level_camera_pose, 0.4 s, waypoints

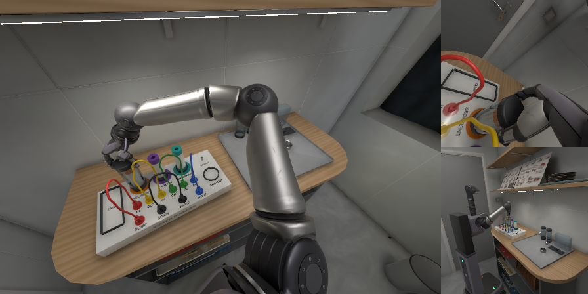R -312 376 299, 1 100 -1, -100 1 6, 65, tips 13 1 105, 20 78 105, 6 78 105, -8 34 55. Base. Head -43 45. Camera 1410, 0 70 71, 100 0 0
R422594325501600499400501506065t500500500i500500500m500500500r500500500 B500500500 E500500

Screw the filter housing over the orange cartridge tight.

R422594325500600500441500420064t500501500i500498500m499498500
